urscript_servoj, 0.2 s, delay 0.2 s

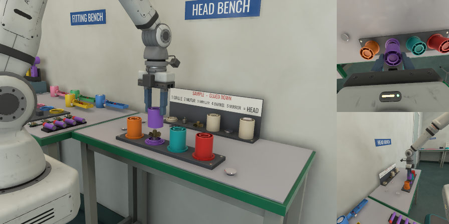R joints 6 15 121 0 44 -7, 478 -48 120, -1 0 -100, 0 -100 0, 49. Torso joints 418. Camera -137 -569 315, 77 59 -24, 61 -79 2
servoj([0.1127, 0.2620, 2.1157, -0.0025, 0.7739, -0.1143])
rq_move(142)
set_torso([0.418])

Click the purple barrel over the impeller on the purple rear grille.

servoj([0.1096, 0.2757, 2.1252, -0.0026, 0.7510, -0.1109])
rq_move(165)
